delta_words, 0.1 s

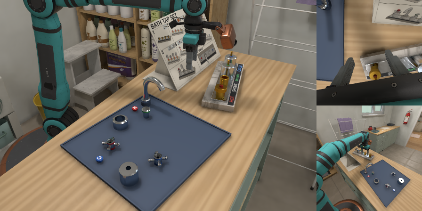R 122 488 981, 0 100 1, 33 -1 94, 68. Base. Camera 652, -1 58 82, 100 1 0

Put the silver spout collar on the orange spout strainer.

R left 73 up 6 near 53 tipaway 0 B500500500
